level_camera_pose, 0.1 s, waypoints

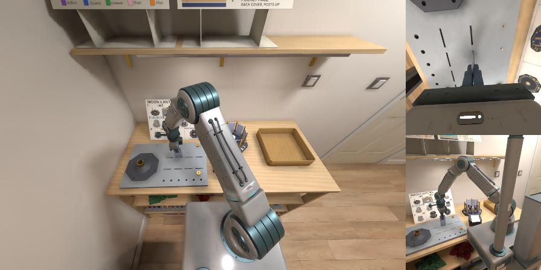R -163 709 492, 0 100 0, -4 0 100, 2. Base. Head -1 49. Camera 812, 0 75 66, 100 0 0
R459677373500600500496500600002 B500500500 E500500

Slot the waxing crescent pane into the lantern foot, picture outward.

R464661373500600500507500600000 B500500501 E500495
